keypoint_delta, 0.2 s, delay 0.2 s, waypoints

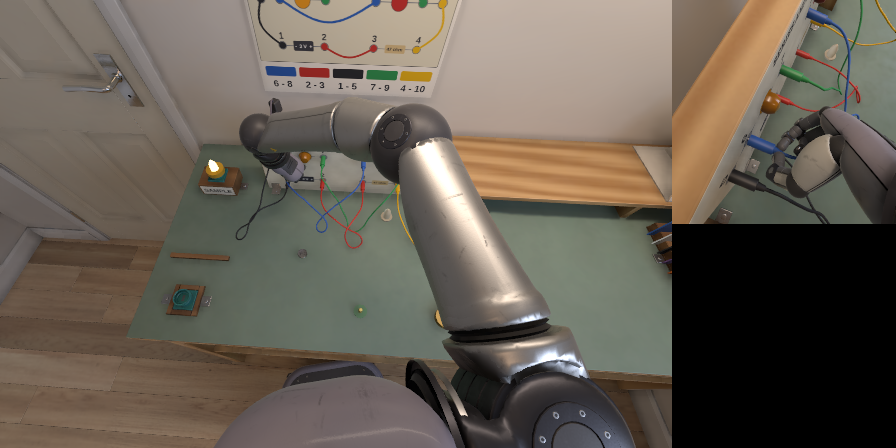R -127 550 477, -42 75 51, 80 57 -19, 0, tips 14 29 91, 16 43 92, 5 37 56, -8 35 49. Base. Head -8 60. Camera 682, 0 87 50, 100 0 0

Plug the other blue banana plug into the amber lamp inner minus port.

R498499511500499500500499500t502504498i501496498m500500500r500500500 B499500500 E499500
